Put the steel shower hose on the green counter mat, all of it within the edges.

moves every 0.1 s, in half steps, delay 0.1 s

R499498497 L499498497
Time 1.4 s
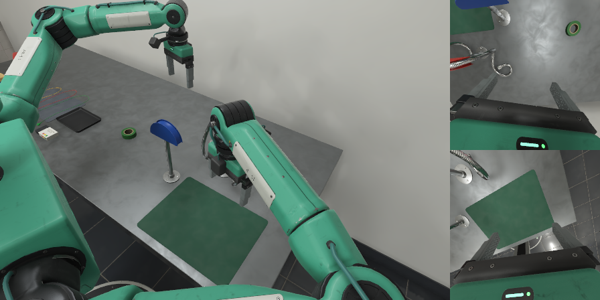C541 R508632359500600500565500424110e547591274 L466609463500600500435500576110e374567458

R499494497 L499494497
R499484497e499488502 L499484497e506486500
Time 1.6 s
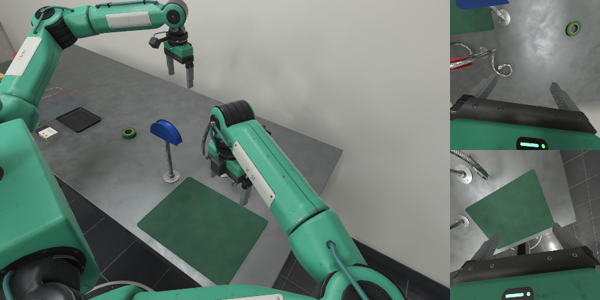C541 R508632358499600500565500424110e547591274 L466609463500600500435500576110e374567458

R499470497e501472503 L499470497e504470499
R499456497e501460503 L499456497e506460500
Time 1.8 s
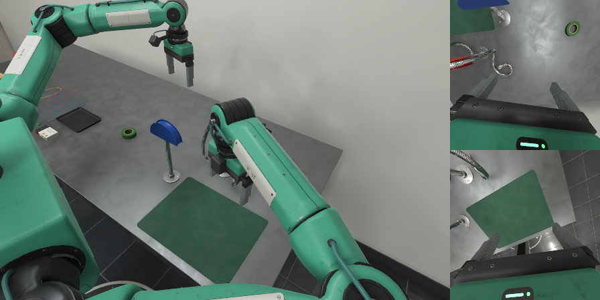C541 R508630359499600500565500424110e547590274 L466607463500600500435500576110e374566458

R499448497e499456502 L497446497e506458500
R498446499e499454504 L498446499e506456500
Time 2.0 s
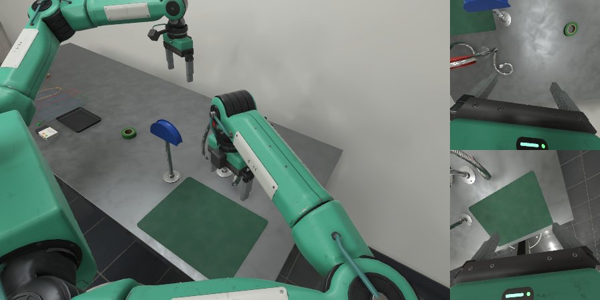C541 R508625358499600500565500424110e547585274 L466602463500600500435500576110e374562458

R498450499e499456504 L499450497e506456500
R499456497e499460502 L499454497e506458500
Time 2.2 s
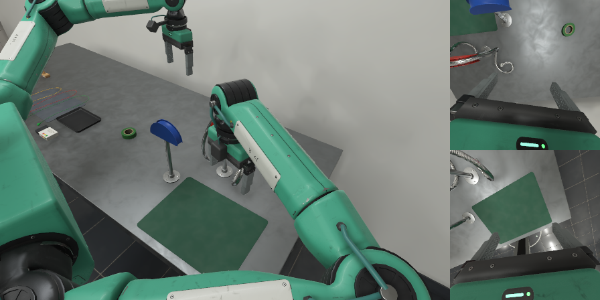C541 R508619359499600500565500424110e547580274 L466597463500600500435500576110e374557458

R499458497e499460502 L499456497e506460500
R499458497e499460502 L499456497e506460500
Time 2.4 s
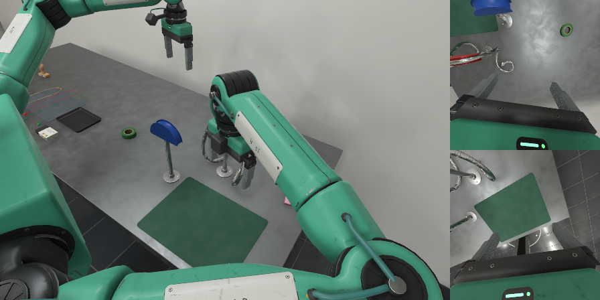C541 R508615359499600500565500424110e547576274 L466592463500600500435500576110e374553457

R499458497e501462503 L499458497e506460500
R499458497e501462503 L499458497e506460500
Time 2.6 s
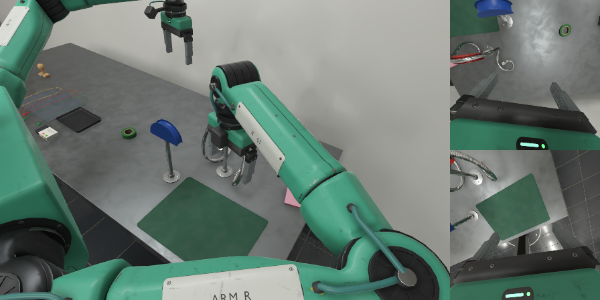C541 R508610359499600500565500424110e547571274 L466588463500600500435500576110e374548457

R499458497e501460503 L499458497e506460500
R499458497e499460502 L499458497e506460500
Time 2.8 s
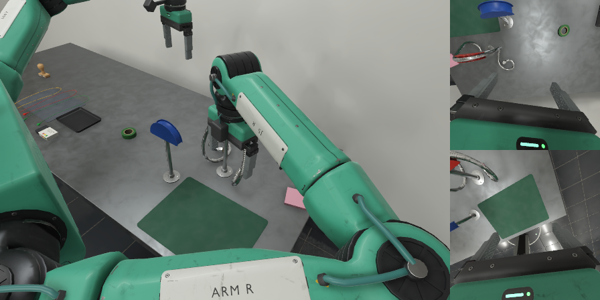C541 R508606358499600500565500424110e547567274 L466583463500600500435500576110e374544457

R499462497e501462503 L499462497e504462501
R499474497e501470503 L499474497e504468501
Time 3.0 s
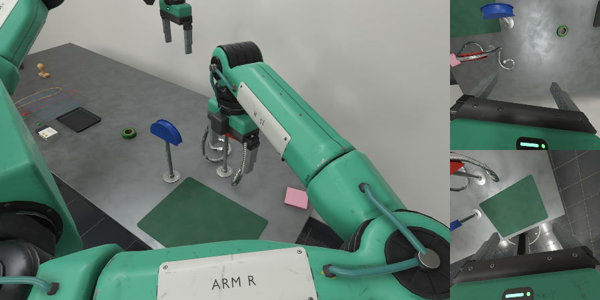C541 R508602358499600500565500424110e547562274 L466579463500600500435500576110e374539457

L498488499
L498496499
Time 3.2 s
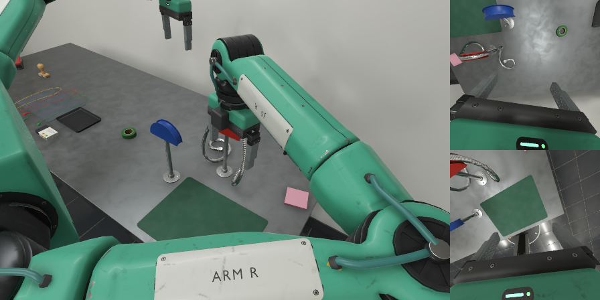C541 R508600358500600500565500424110e547559274 L466577463500600500435500576110e374535458

hold
hold
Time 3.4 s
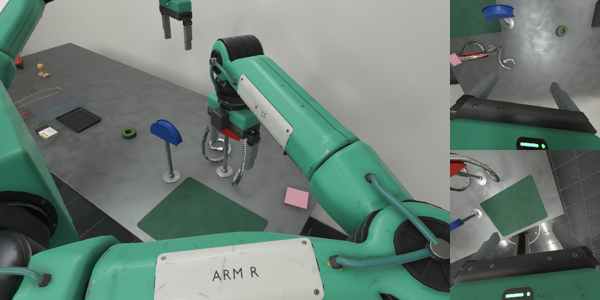C541 R508600358499600500565500424110e547558274 L466577463500600500435500576110e374535458

hold
R502496488 L498500493496494499500
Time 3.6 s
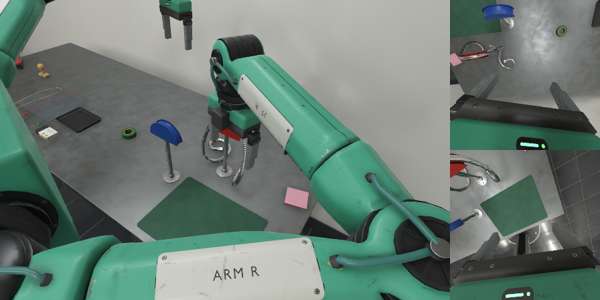C541 R508600359499600500565500424110e547558274 L466577463500600500435500576110e374535458

R507496475 L499506491492488499496
R514498458 L500512487485480499500
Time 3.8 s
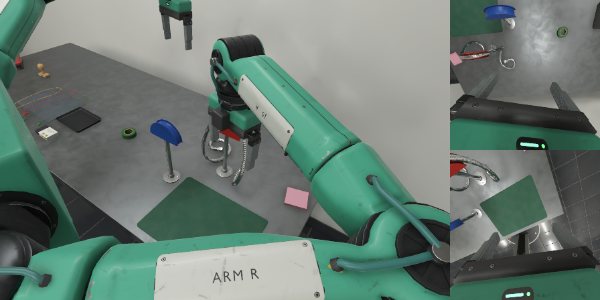C541 R509599357500600500565500424110e547558273 L466577462501600498433502574110e374535458

R522500444 L501516484479474499496
R529500430 L502520482473466499500
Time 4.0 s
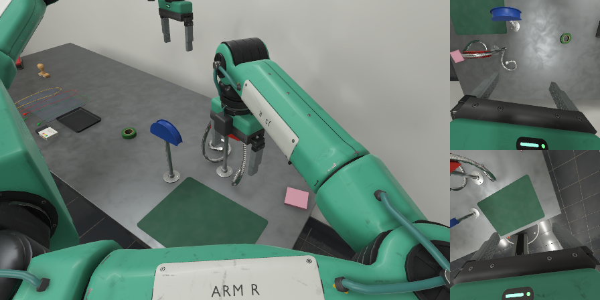C541 R511599353500600500565500424110e547559269 L466579461501600492428507569102e373537458

R533498416 L505524479469460498496
R535498411e486512400 L506524477467458497500e492524510
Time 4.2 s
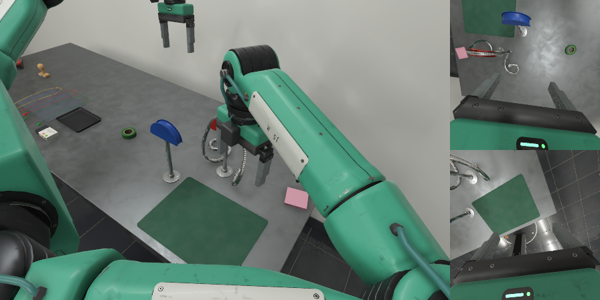C541 R514600345499600500565500424110e547561260 L467582460503598482419513557098e373539459

R536498409e480512400 L505524479467456497496
R537498407e474514400 L505524480466456499500
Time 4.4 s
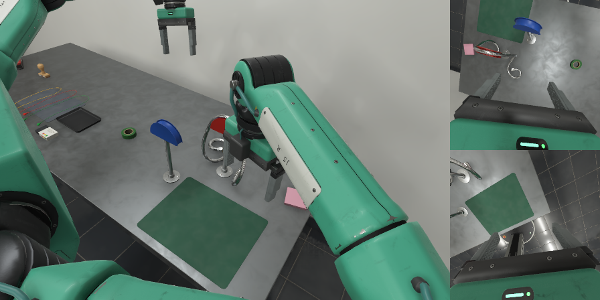C541 R518600335499600500565501424110e545562250 L468584457508595471411520542094e372542460

R536498409e469518407 L505526480466456499496
R537498411e465518407 L507526481467456497500
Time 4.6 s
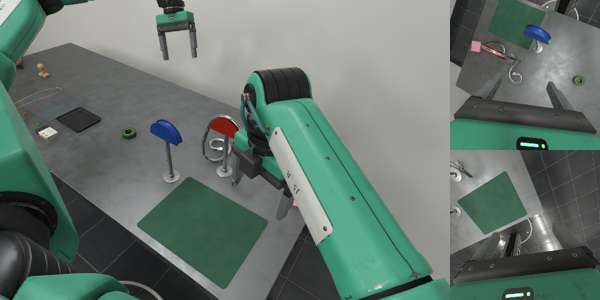C541 R522599326499600500565501424110e542564238 L468587455514591461406524524090e370544461

R535500413e460516414 L507524481465456496496
R529500423 L508524482465456496500
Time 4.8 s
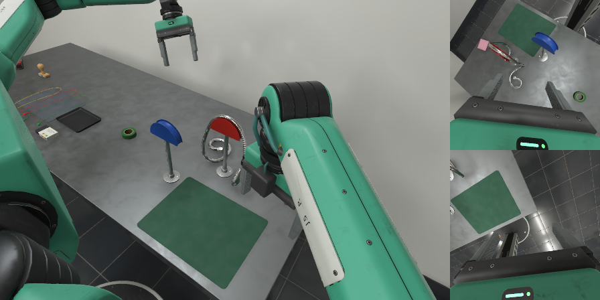C541 R527600316499600500565501424110e538565228 L470590453522586453404527505086e367548462

R524498438 L508522484467458497496
R518498455 L507524486467456497500
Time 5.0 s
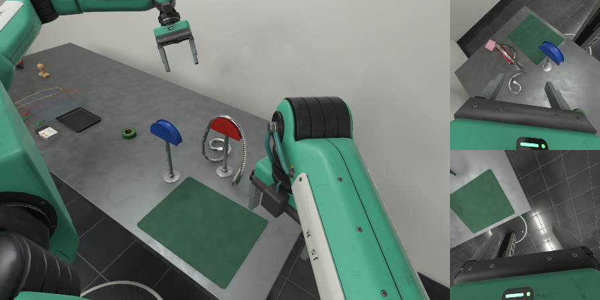C541 R530600309499600500565501424110e534567219 L471593452531579447405527486082e363551463

R511498470 L507524486466456499496
R503498484 L509522486465456496500
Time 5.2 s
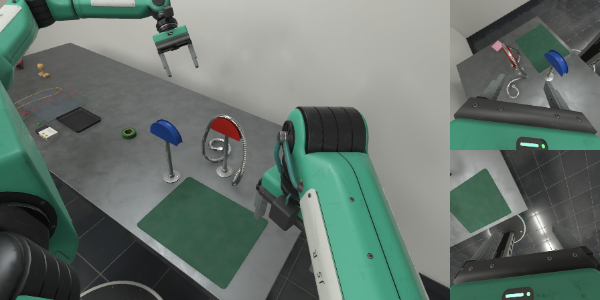C541 R532600304499600500565501424110e531568214 L472596450540572443409525468078e359555464

L508522488465456496496e462528499
L506522487467456497500e463522498
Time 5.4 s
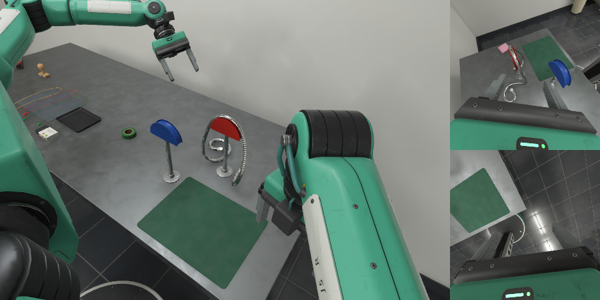C541 R532600303499600500565501424110e530569212 L473598449550564442416521450074e355559464

L508524488467458497496e463532498
L511536487467458497500e471542498
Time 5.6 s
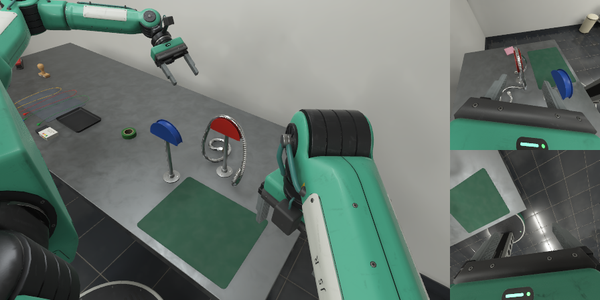C541 R532600303499600500565500424110e530569212 L474601448559557443425514436070e350561464

L513548488471460498496e479548499
L513564488479474499500e495554502
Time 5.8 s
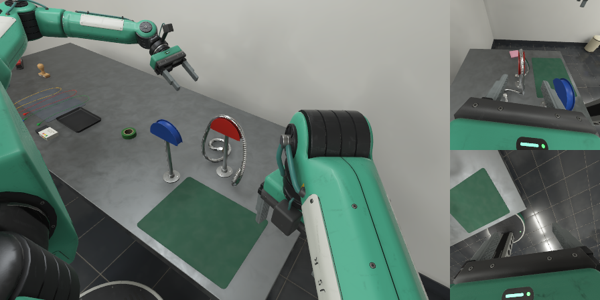C541 R532600303499600500565500424110e530569212 L475605446568550447436506423066e347565463

L515578486490486499497e509554505
Re503502503 L515588486496494499500e520558505
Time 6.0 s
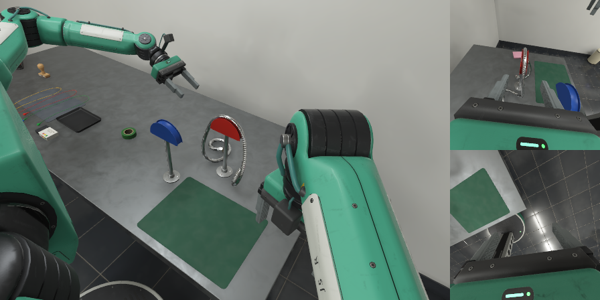C541 R532599303499600500565500424110e530569212 L477613445573546449442501418063e345571463

L515584486e522554503
L513580486e527546503
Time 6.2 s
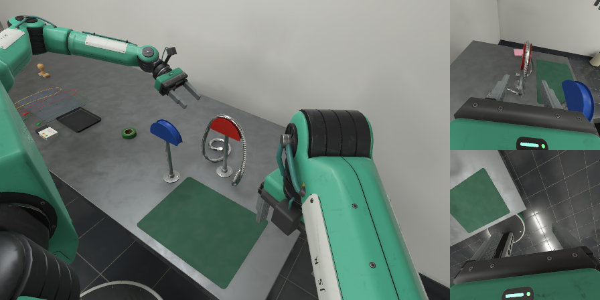C541 R532600303499600500565500424110e530569213 L479622444574546450444500417063e347577464

L513572488500500500497e527546501
L510554491
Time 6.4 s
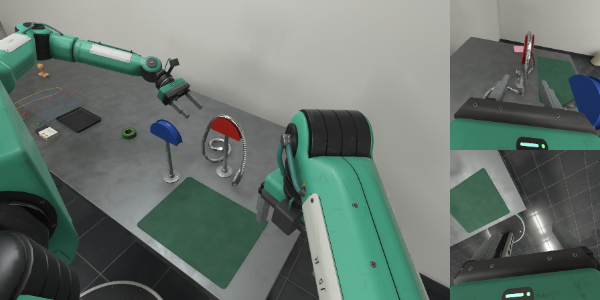C541 R532600303499600500565500424110e530569213 L481631443574546450444500417060e349581464

L504536495
L501518498
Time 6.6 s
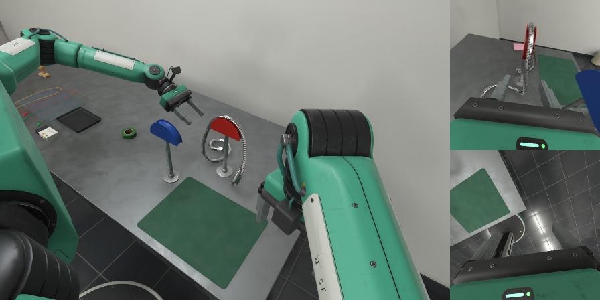C541 R532600303499600500565500424110e530569212 L482636442574546450444500417060e351586464

hold
hold
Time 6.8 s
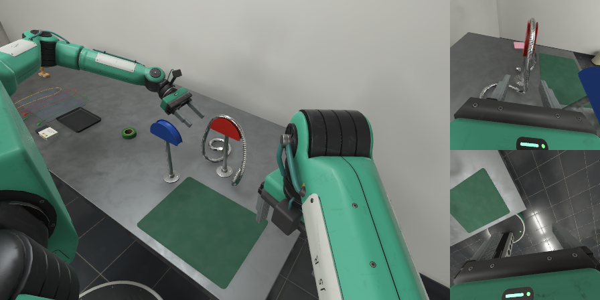C541 R532600303499600500565500424110e530569212 L482638442574546450444500417060e352587464

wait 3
L497496497
R496496499
hold
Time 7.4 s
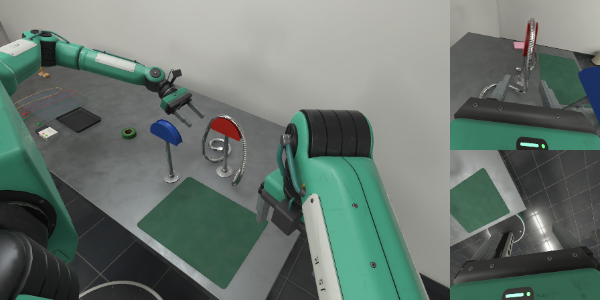C541 R532600303499600500565500424110e530569212 L482638442574546450444500417060e352587464

hold
hold
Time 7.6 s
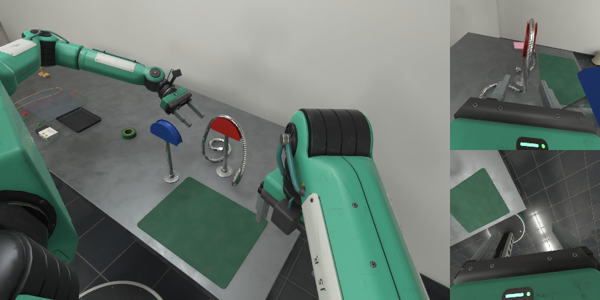C541 R532599303499600500565500424110e530569212 L482637442574546450444500417060e352587464

L505502493
L515508486500500500495
L526518479
